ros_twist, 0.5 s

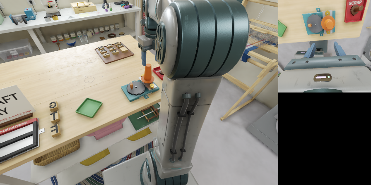R 447 -132 228, 0 0 -100, 11 -99 0, 62. Base. Head -23 47. Camera -18 119 568, 63 -26 -73, -38 -92 0

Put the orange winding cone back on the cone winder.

finished: true
